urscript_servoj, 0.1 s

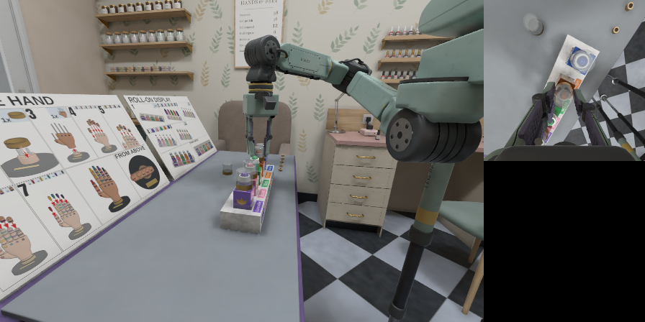R joints 80 111 -71 123 -62 94 -68, 581 -82 126, 0 0 -100, -90 -43 0, 31. Torso joints 557. Base. Camera 497 505 263, 21 -94 -28, -97 -22 1
servoj([1.4014, 1.9299, -1.2378, 2.1484, -1.0906, 1.6373, -1.1928])
rq_move(188)
set_torso([0.557])
set_base([0.000, 0.000, 0.0000])

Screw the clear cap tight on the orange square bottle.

servoj([1.4025, 1.9320, -1.2381, 2.1474, -1.0880, 1.6360, -0.7440])
rq_move(254)
set_base([0.000, 0.000, -0.0001])
